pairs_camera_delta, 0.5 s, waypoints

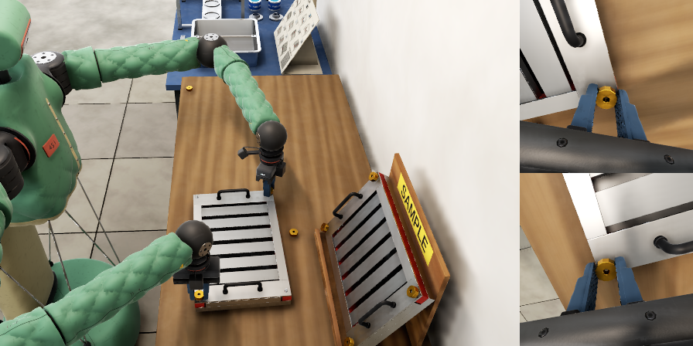R -154 307 1313, -2 75 66, 100 -2 5, 23. L 28 51 1612, -2 75 66, 38 -60 71, 23. Base. Camera 1154, 2 -75 -66

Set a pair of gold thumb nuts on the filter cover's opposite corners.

R: position x=+0 y=+1 z=+1 rotation rx=-0.5 ry=+21.6 rz=+19.0 grip=-9 | L: position x=+1 y=-1 z=+0 rotation rx=-0.5 ry=+21.8 rz=+18.8 grip=-9 | base forward=+0 left=+0 turn_left=+0.0
